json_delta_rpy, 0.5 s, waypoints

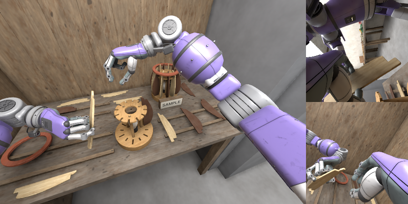R 506 103 362, -13 42 -90, 4 91 42, 20, tips 15 30 124, 24 64 125, 6 64 125, -10 40 66. L 410 184 243, 47 -79 -40, 80 57 -19, 25, tips 17 -19 107, 16 -74 107, 6 -45 63, -10 -43 56. Base. Camera 148 -4 557, 77 -4 -64, -5 -100 0

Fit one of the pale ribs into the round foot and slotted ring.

{"right": {"position": {"x": -50.4, "y": 50.7, "z": 6.0}, "rotation": {"roll": 4.8, "pitch": -9.7, "yaw": 25.7}, "grip": 0.21, "thumb": {"thumb_x": 0.1, "thumb_y": 0.0, "thumb_z": 0.0}, "index": {"index_x": 0.0, "index_y": 0.1, "index_z": 0.0}, "middle": {"middle_x": 0.0, "middle_y": 0.1, "middle_z": 0.0}, "ring": {"ring_x": 0.0, "ring_y": 0.0, "ring_z": 0.1}}, "left": {"position": {"x": -0.2, "y": 0.3, "z": -0.3}, "grip": 0.10, "thumb": {"thumb_x": -0.4, "thumb_y": -6.5, "thumb_z": -1.6}, "index": {"index_x": 0.8, "index_y": 5.7, "index_z": -1.6}, "ring": {"ring_x": 0.0, "ring_y": 0.0, "ring_z": -0.1}}}
